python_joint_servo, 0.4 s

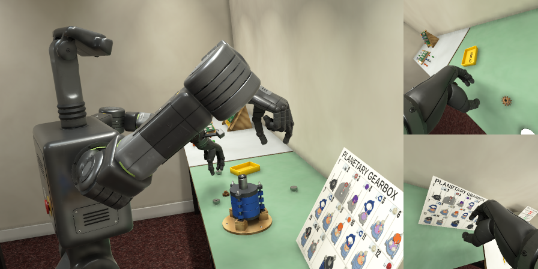R joints 142 45 -112 116 -88 102 -74, 415 -239 352, 0 0 -100, 70 -71 0, 21, tips 15 22 124, 15 72 126, 6 44 74, -10 40 66, -22 39 59. L joints 88 59 -96 97 50 -71 82, 547 368 86, 0 -1 -100, -83 -56 1, 42, tips 15 -18 125, 23 -75 126, 6 -75 125, -10 -40 66, -21 -39 60. Torso joints 294. Base. Camera -137 -1047 628, 40 88 -24, 89 -44 -12
right.servo_j([2.485, 0.785, -1.954, 2.028, -1.542, 1.772, -1.290])
right.gripper.move(0.021)
right.move_thumb(0.015, 0.022, 0.124)
right.move_index(0.015, 0.072, 0.126)
right.move_middle(0.006, 0.044, 0.074)
right.move_ring(-0.010, 0.040, 0.066)
right.move_little(-0.022, 0.039, 0.059)
left.servo_j([1.528, 1.029, -1.679, 1.694, 0.866, -1.245, 1.429])
left.gripper.move(0.042)
left.move_thumb(0.015, -0.018, 0.125)
left.move_index(0.023, -0.075, 0.126)
left.move_middle(0.006, -0.075, 0.125)
left.move_ring(-0.010, -0.040, 0.066)
left.move_little(-0.021, -0.039, 0.060)
torso.move(0.294)
base.move(0.000, 0.000, 0.000)

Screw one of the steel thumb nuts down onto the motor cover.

right.servo_j([2.486, 0.785, -1.954, 2.026, -1.541, 1.773, -1.291])
right.move_thumb(0.015, 0.021, 0.124)
right.move_index(0.015, 0.071, 0.126)
right.move_little(-0.021, 0.039, 0.059)
left.servo_j([1.504, 0.955, -1.663, 1.242, 0.955, -1.088, 1.228])
left.move_thumb(0.015, -0.019, 0.125)
left.move_middle(0.007, -0.075, 0.125)
left.move_little(-0.021, -0.039, 0.059)
